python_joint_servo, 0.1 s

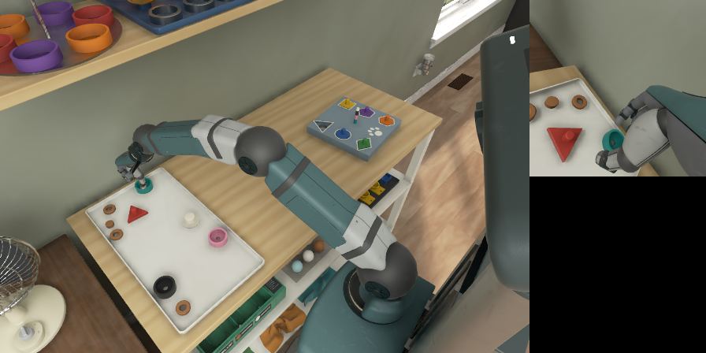R joints -7 52 63 29 0, 794 110 119, 0 0 -100, 99 13 0, 30, tips 15 15 124, 15 78 125, 6 43 74. Torso joints 619. Base. Camera 16 422 898, 45 -53 -72, -78 -63 -2
arm.servo_j([-0.129, 0.908, 1.092, 0.498, -0.005])
arm.gripper.move(0.030)
arm.move_thumb(0.015, 0.015, 0.124)
arm.move_index(0.015, 0.078, 0.125)
arm.move_middle(0.006, 0.043, 0.074)
torso.move(0.619)
base.move(0.000, 0.000, 0.000)

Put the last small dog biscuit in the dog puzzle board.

arm.servo_j([-0.207, 0.989, 0.986, 0.516, 0.002])
arm.move_thumb(0.015, 0.016, 0.124)
